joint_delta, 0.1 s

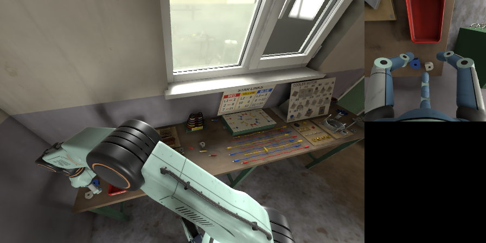R joints -47 45 70 -9 57 -85, 401 456 813, 1 1 -100, -72 69 0, 55, tips 0 -35 146, 31 17 147, -31 18 146. Torso joints 177. Base. Head -26 46. Camera 51 175 1428, 63 -30 -72, -44 -90 0

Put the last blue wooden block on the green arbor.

R500506490501505499499t500500500i500500500m500500500
